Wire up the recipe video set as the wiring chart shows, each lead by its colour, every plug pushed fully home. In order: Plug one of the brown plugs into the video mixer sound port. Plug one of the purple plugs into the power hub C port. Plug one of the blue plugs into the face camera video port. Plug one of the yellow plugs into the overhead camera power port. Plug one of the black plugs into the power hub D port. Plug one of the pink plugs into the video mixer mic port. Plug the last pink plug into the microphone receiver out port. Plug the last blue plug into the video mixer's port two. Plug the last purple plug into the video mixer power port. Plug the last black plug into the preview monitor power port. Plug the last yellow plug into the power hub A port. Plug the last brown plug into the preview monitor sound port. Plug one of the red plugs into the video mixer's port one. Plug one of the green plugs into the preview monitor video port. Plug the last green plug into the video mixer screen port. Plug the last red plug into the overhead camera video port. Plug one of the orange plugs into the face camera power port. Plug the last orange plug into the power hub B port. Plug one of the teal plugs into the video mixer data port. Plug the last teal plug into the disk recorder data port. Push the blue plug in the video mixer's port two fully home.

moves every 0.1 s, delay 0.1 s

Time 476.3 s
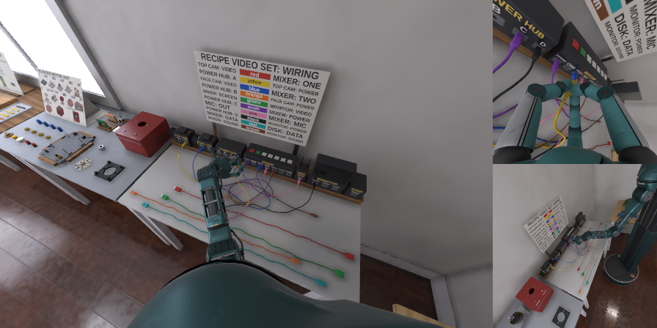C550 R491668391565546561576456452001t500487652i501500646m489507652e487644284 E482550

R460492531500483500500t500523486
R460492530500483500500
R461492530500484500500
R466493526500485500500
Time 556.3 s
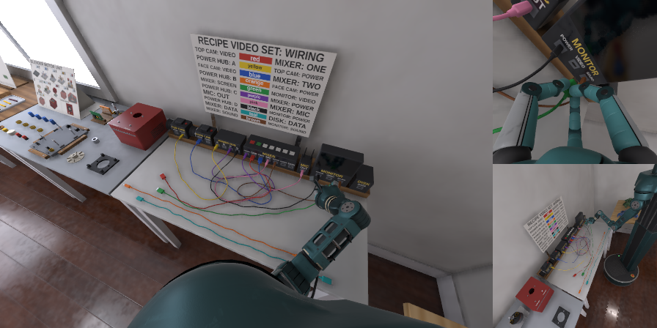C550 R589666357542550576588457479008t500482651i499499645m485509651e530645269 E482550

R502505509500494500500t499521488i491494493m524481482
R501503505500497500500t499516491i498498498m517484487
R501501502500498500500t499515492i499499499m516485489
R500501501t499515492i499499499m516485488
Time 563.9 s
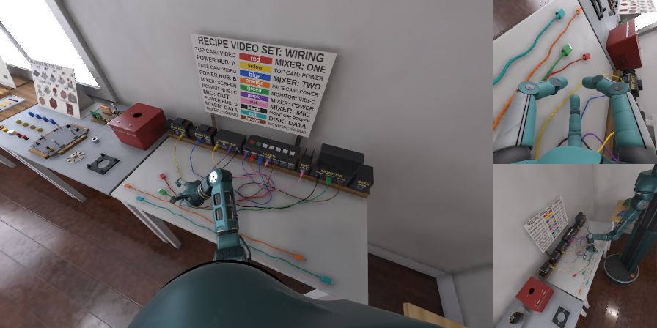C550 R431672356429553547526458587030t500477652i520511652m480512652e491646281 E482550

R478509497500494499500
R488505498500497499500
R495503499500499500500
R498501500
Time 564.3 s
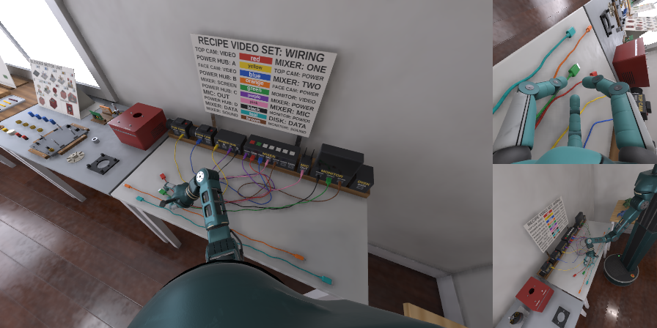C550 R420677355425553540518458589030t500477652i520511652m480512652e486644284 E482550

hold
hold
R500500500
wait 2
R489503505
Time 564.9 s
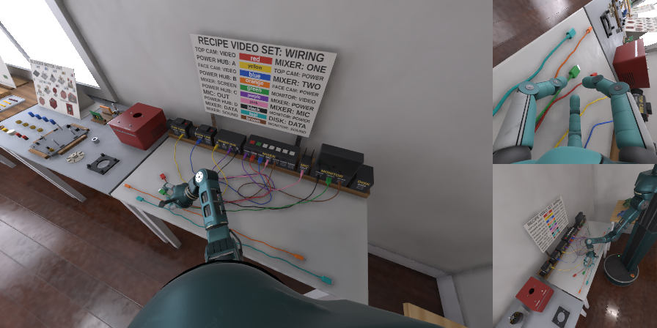C550 R420677355425553540518458589030t500477652i520511652m480512652e486644284 E482550

R479506511
R474507514
R476507513500501500500
R482508510
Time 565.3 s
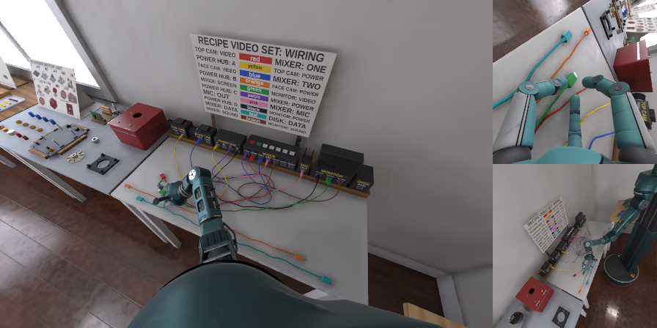C550 R411679359425553540518458589030t500477652i520511652m480512652e482640289 E482550

R490510506
R496509502
R499507501
R500505500
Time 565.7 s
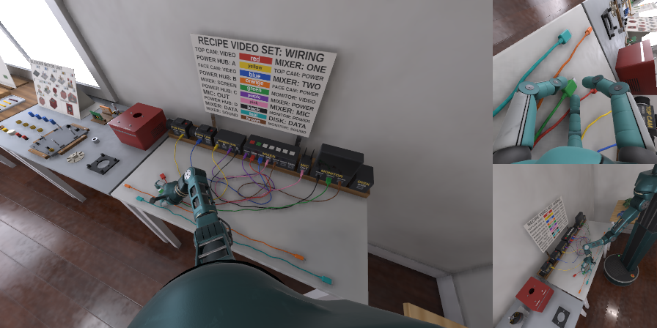C550 R407683361425553540518458589029t500477652i520511652m480512652e479637293 E482550

hold
hold
Rt500503500i498499500m501499500
Rt500505500i496498500m503498500
Rt500505500
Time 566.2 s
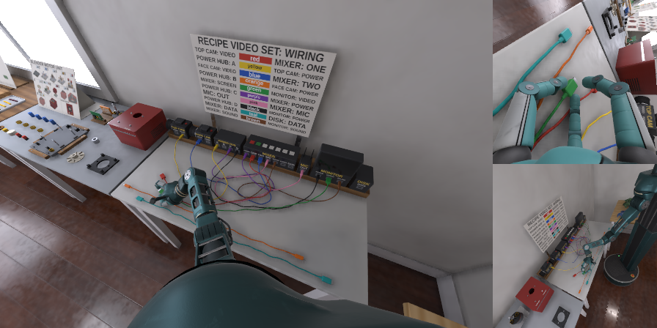C550 R407683362425553541518457589028t500478652i519511652m481511652e478637293 E482550

Rt500505500i496498500m503498500
Rt500499500i496498500m499501500
Ri496498500
Ri496498500
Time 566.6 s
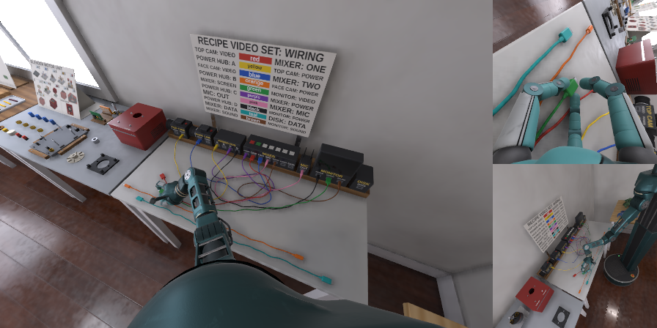C550 R407683362425553541518457589021t500481653i515509652m482510653e478637293 E482550

Ri496498500
R500503499i496498500
Rt500510496i490494494m510494495
Rt500519491i481489486m521488488
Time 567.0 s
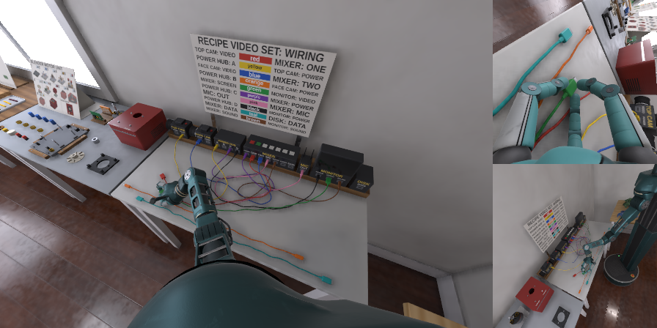C550 R407683362425553541518457589019t500479653i510506652m482510652e478637293 E482550

Rt500524487i476486480m528484482
Ri483490486
Ri488493491
R499501499
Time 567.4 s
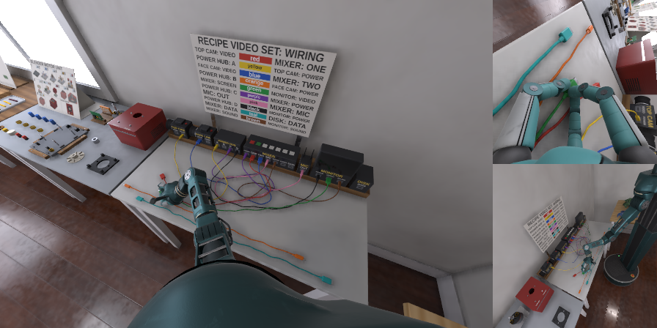C550 R407684362425553541518457589009t500483652i497498643m485509651e478637293 E482550

R499498499
R500493499
R500488499t500520489i491495493m524486484
R501485499t500516492i496498497m519489489
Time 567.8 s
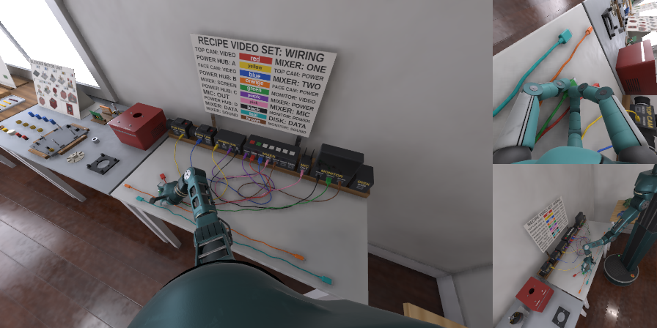C550 R407682361425553540518458589009t500483652i497498644m485509651e479637293 E482550

R501489500
hold
hold
hold
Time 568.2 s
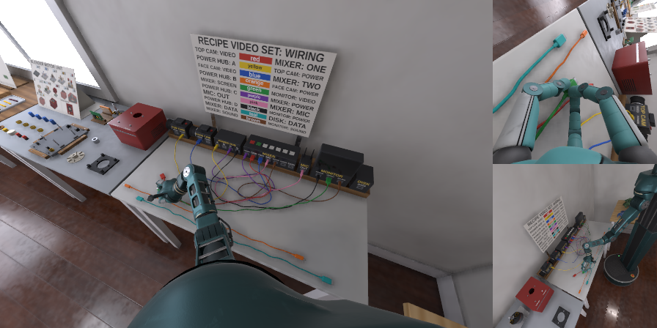C550 R407678361425553540518458589009t500483652i497498644m484509651e479637293 E482550

R507493501500503500500
R515485503501506501500
R525479504501509501500
R533476505501511501500
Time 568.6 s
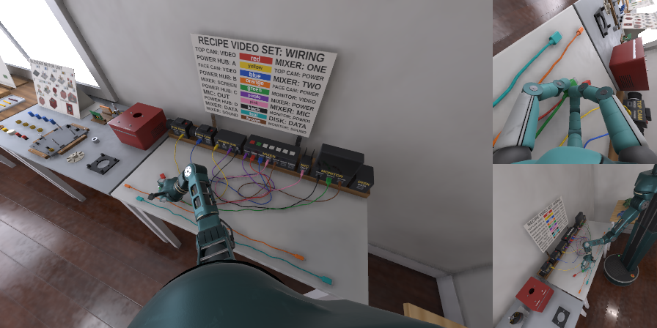C550 R411675362427552544522458588009t500483652i497498644m484509651e481639290 E482550

R541476506501513502500t500518491i494497496m521488487
R545479507501514502500t500520490i492495494m523487485
R548483507501515501500t500522488i490494492m526485483
R550486507501515501500t500523487i489493491m527485482
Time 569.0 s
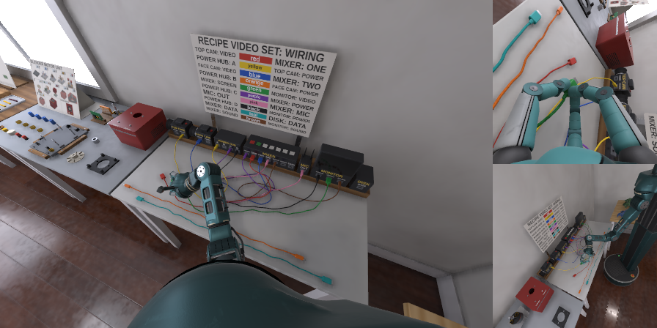C550 R427665365435550557539457582009t500483652i497498644m484509651e488644284 E482550

R551489506502515501500
R550491506502515501500
R551493506501515500500
R551493506501515500500
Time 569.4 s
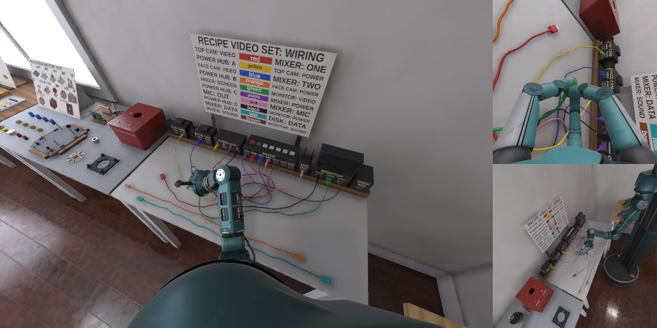C550 R450660368449548571557456570009t500483652i497498644m485509651e495648278 E482550

R551494506501515500500t500521489i491495493m524486484
R551495506501515500500t500519490i492496495m523487486
R552495506501515500500t500516492i496498498m519489489
R552496505501515500500i496498497
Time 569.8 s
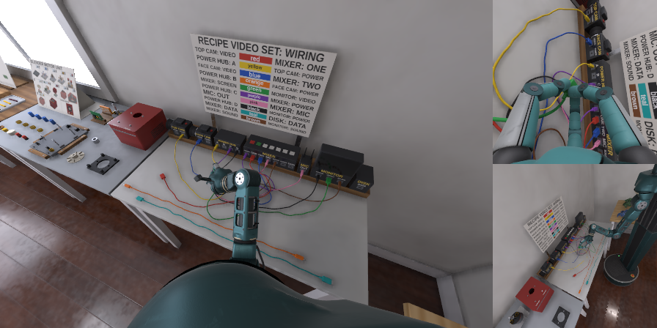C550 R472657371466547581571456555009t500483652i497498644m485509651e501650274 E482550

R551498505501515500500
R551499505500516500500
R552499505500516500500
R552500506500516499500
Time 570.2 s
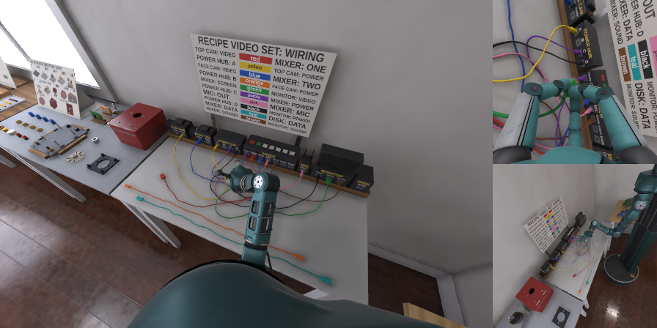C550 R495656374485547587581456538009t500483652i497498644m484509652e505650272 E482550

R551503506500516499500
R551505506500517500500t500518491i494497496m521488487
R550510507499518500500t500517491i496497497m519489488
R547514508499517500500t500518491i494497496m521488487
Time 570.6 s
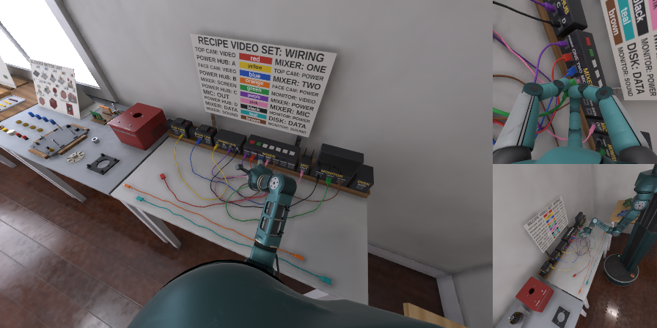C550 R518657377506547588588456518009t500483652i497498644m484509652e509650272 E482550

R540518508499516500500t500520489i492495494m523487485
R532520508498514501500t500522488i490494492m526485483
R520517506498510501500t500523487i489494491m527485481
R512512504499507500500
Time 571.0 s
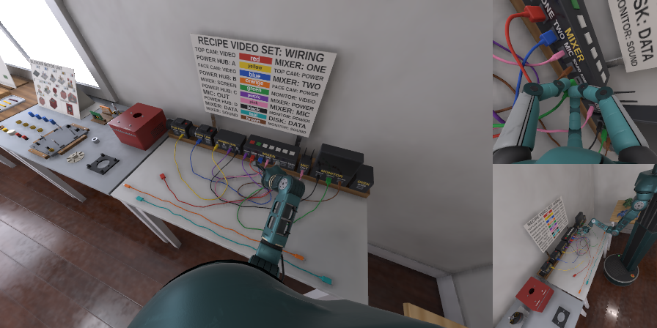C550 R536664380526549584590456498009t500483652i497498644m484509652e512649274 E482550

R506507503500504500500t500521488i491495493m524486484
R503504502t500516492i496498498m519489489
hold
R501501500i496498497
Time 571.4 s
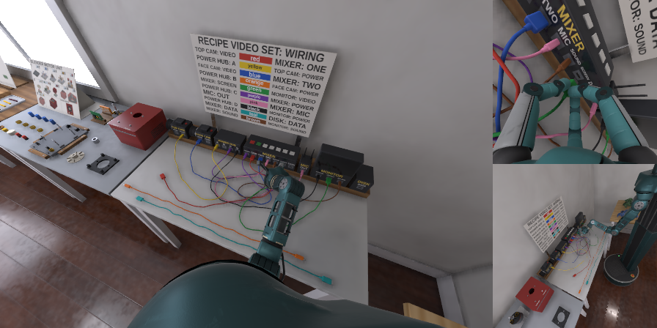C550 R540668382531549581590457492009t500483652i497498644m484509652e512648275 E482550

hold
hold
hold
R500500501499501500500
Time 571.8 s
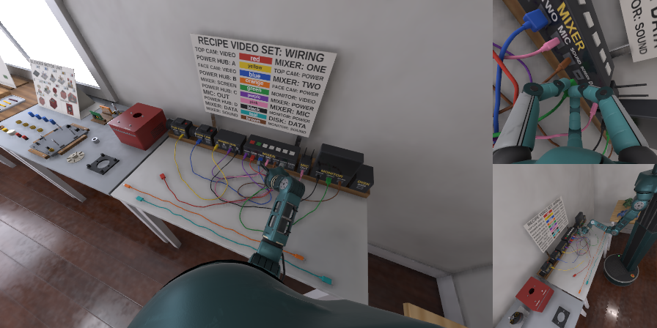C550 R541668382531549581590457492009t500483652i497498644m484509652e512648275 E482550

R501500503
R501500505499501501500
R501501506499501501500
R501501506
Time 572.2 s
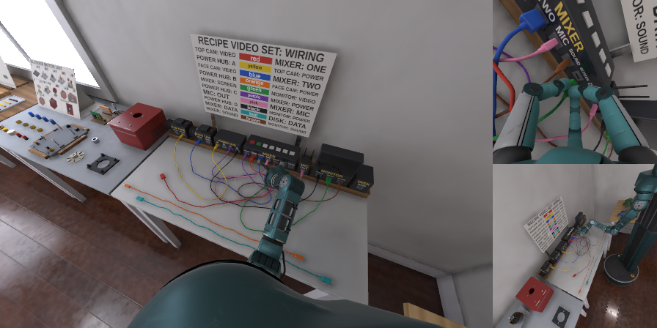C550 R541669383532551580590457491009t500483652i497498644m484509652e513648276 E482550

R502500505499500500500
R502499505
R502500505
R502501505
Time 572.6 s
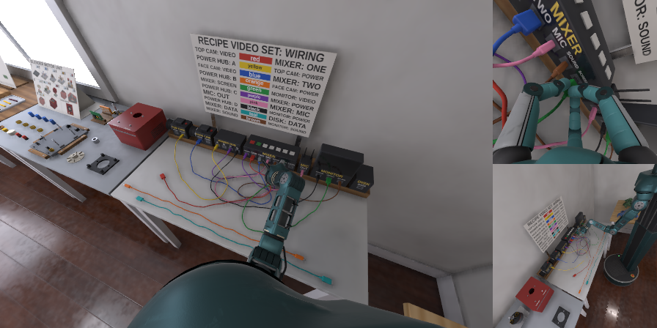C550 R542669385532552579590457492009t500483652i497498644m484509652e514646279 E482550

R503500506t500518491i495497497m521488487
R503501507t500520489i493496495m524487485
R504501508t500522487i491495493m526485482
R505501509t500523487i490494492m527485481
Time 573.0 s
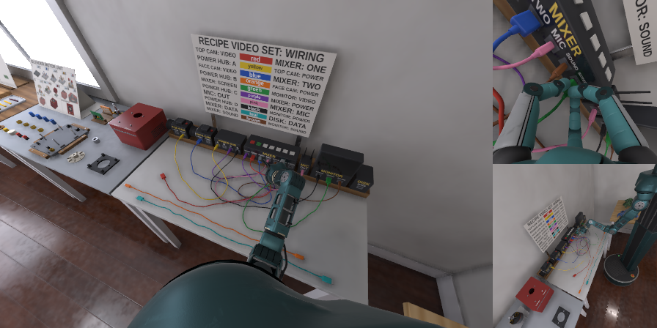C550 R542669387532552579590457492009t500483652i497498643m484509651e515646281 E482550

R505501510
R506501511i490495493
R506501512
R505501510i489494492
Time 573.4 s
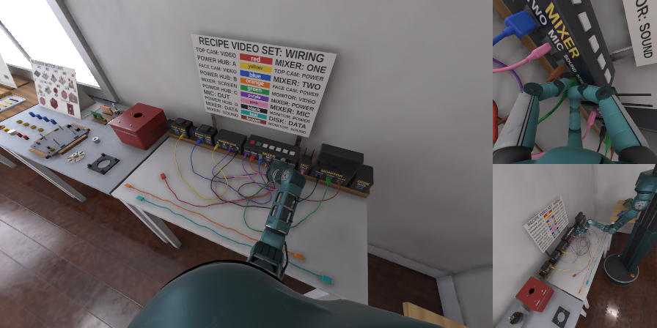C550 R543669389532552579590458492009t500483652i497498643m485509651e515645283 E482550

R505502510
hold
R505502510
hold
R503501507
R501501501
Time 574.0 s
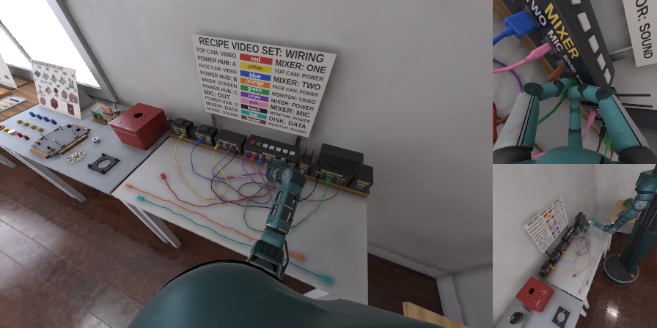C550 R543669389531553579590458492009t500483652i496498642m485509651e516644284 E482550

R500500499t500512494i495497496m514492492
R500500499t500500499i499500499m501500500
Rt500499500i500500499m499500500
R500500499t500499500i501501500m499500500
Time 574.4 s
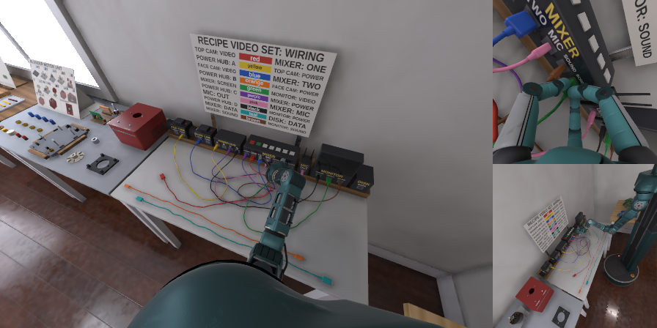C550 R543669387532552579590457492011t500481652i497498643m483510652e514645280 E482550

hold
hold
R500500499
hold
R499499497t500501499
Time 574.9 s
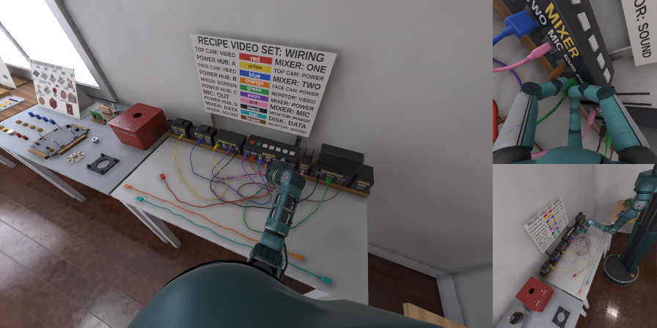C550 R543669387532552579590457492012t500480652i498499643m482510652e514645280 E482550

R499496496m501500499
R498492493
R497487491
R496483489t500498500i504502501m498501500
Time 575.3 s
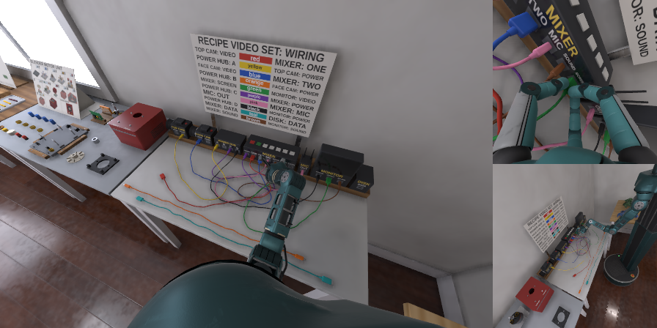C550 R542667385532552579590457492011t500480652i498499643m483510651e514646279 E482550

R495479488i514508506m498501501
R488483485500499500500t500497500i518510507m497501501
R477492482500496500500t500498501i516509507m498501501
R465500479500492499500i510506505
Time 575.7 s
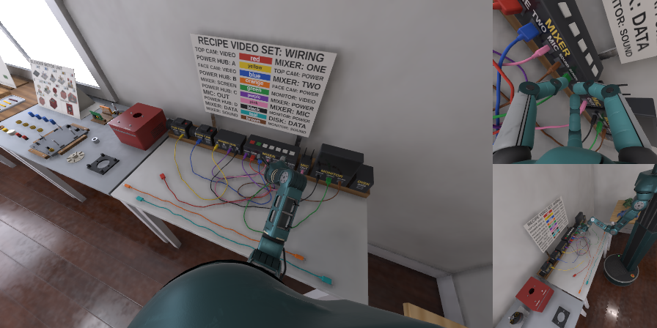C550 R539659380532552580590457492019t500478652i508505648m481511652e513648276 E482550

R457502475500490499500i506503503
R454503472500489499500
R453503471500489500500i502501500
R453503471500489500500
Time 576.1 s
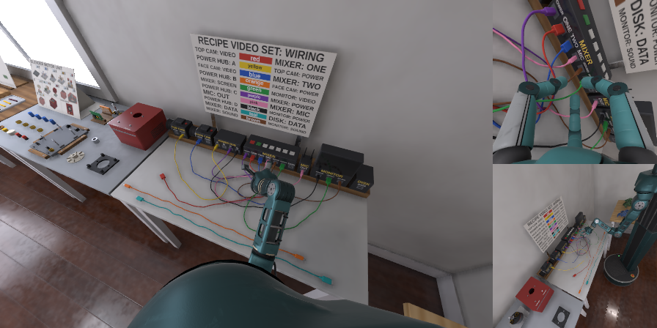C550 R522660369521551583590456504028t500477653i519511652m480511652e506652266 E482550

R453502471499488500500
R454502471499488500500
R454503471499488500500
R454502471500488500500
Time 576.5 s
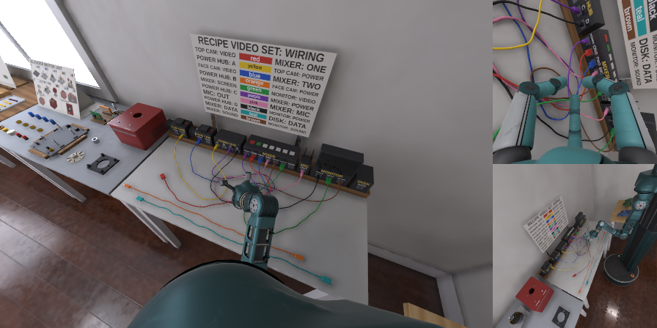C550 R501661357507552585588456519029t500477653i520511652m480511652e501655254 E482550

R454502470500488500500
R454502469500488500500
R454501469499487500500
R455501470499487500500
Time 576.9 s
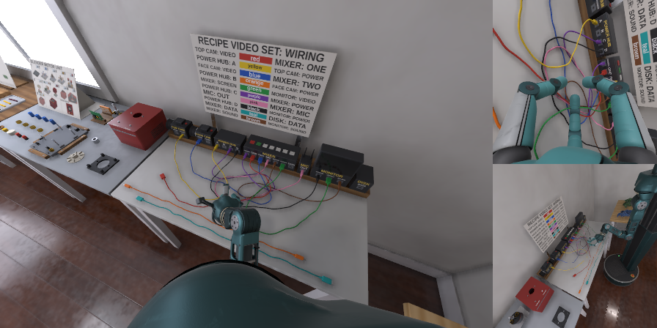C550 R481662343493552585583456534029t500477653i520511652m480511652e499655242 E482550

R456502470499487501500
R455502469500486501500
R455501468500486501500
R456501468499486501500
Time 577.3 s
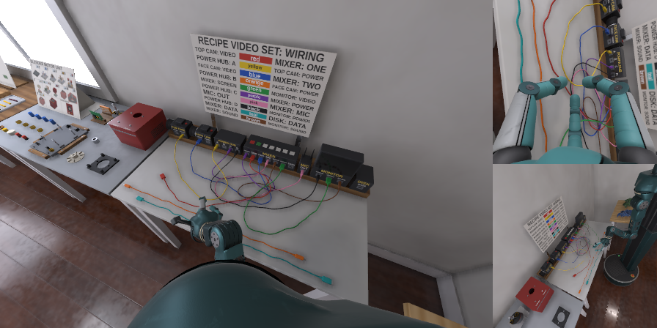C550 R461662330477553582575456550029t500477653i520511652m480511652e501655234 E482550

R456501468499486501500
R458501469499486501500
R462501471500487501500
R468501476500490501500
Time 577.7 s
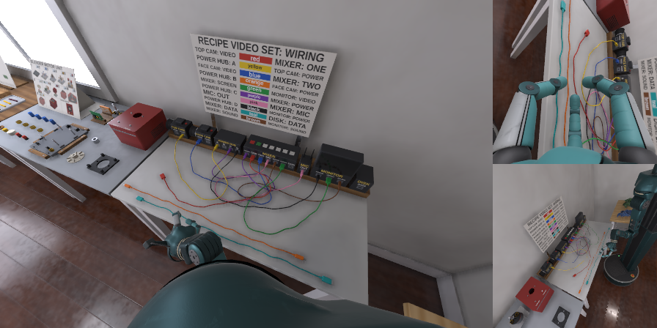C550 R442663315461553575564457564029t500477653i520511652m480511652e505654232 E482550

R476501483499492501500
R485500490499494501500
R493500495
hold
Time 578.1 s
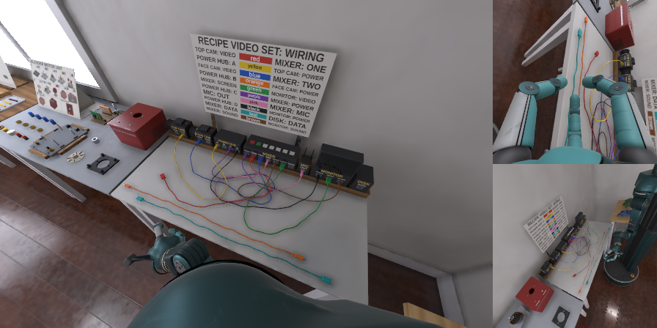C550 R431663307452553569556458571029t500477653i520511652m480511652e507654234 E482550

hold
hold
B503500500
B512500500
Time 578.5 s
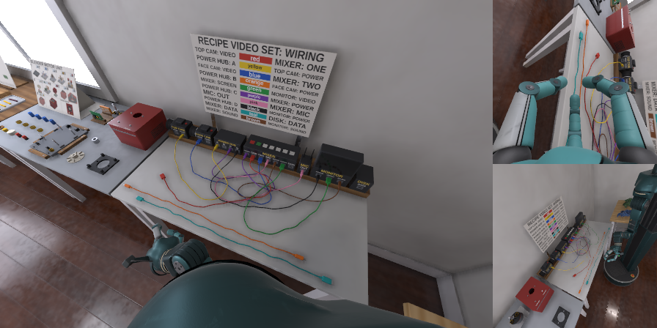C550 R431663307451553569556458572029t500477653i520511652m480511652e507654234 E482550

R499500501 B525500500
B539500500
B549500500
B557500500
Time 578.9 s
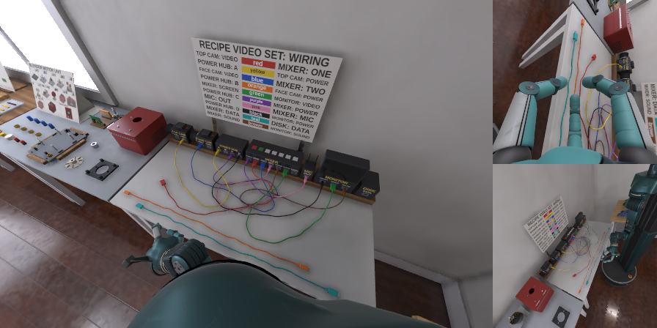C550 R430663307451553569556458572029t500477653i520511652m480511652e507654233 E482550

B562500500
B564500500
B562500500
B557500500
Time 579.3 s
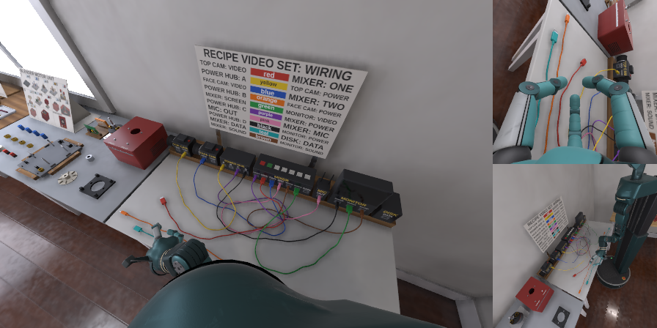C550 R430663307451553569556458572029t500477653i520511652m480511652e508654231 E482550

B550500500
B540500500
B528500500
B514500500
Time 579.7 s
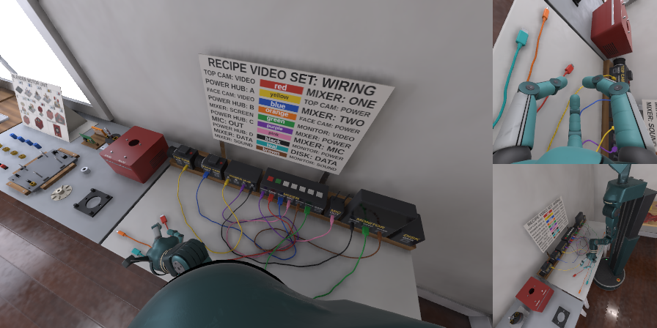C550 R431663306451554569555458572029t500477653i520511652m480511652e508654232 E482550

hold
R501498497501500500500
R501499498
hold
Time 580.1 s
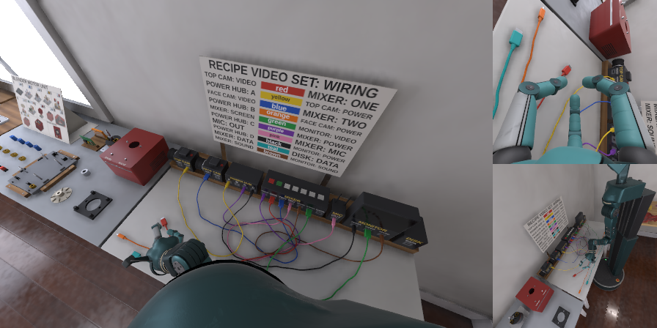C550 R430663307451553569555458572029t500477653i520511652m480511652e507654235 E482550

hold
hold
hold
R500500499
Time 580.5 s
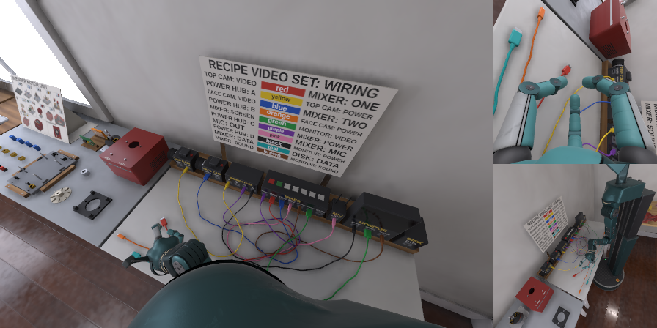C550 R431663307451553569555458572029t500477653i520511652m480511652e507654234 E482550

R499505502
R497512506
R496520510
R495524512
